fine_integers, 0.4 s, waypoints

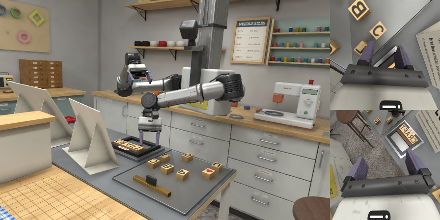R 471 -36 307, 11 77 -63, 98 -21 -8, 94. L 617 277 85, 26 36 -89, 81 -59 0, 53. Base. Camera 1122 1004 409, -61 -77 -20, -79 61 6
47051,-3563,30677,-18911,-14754,-8222,9400,61653,27697,8455,-25597,-12948,-6047,5268,0,0,0

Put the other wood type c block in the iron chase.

47069,-3577,30667,-18910,-14757,-8223,9400,62106,31925,8005,-18067,-18462,-6269,5268,9,-58,1
